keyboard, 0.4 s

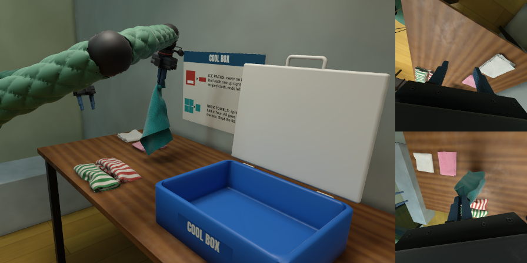R -160 148 1328, -18 96 20, 80 26 -54, 4. L -590 331 1591, 24 94 -25, 58 7 81, 59. Camera 525, 1 27 96, 100 -3 0

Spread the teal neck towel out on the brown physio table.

R> a45 r18 w27 e7 j3 z2 L> a7 w2 e6 l4
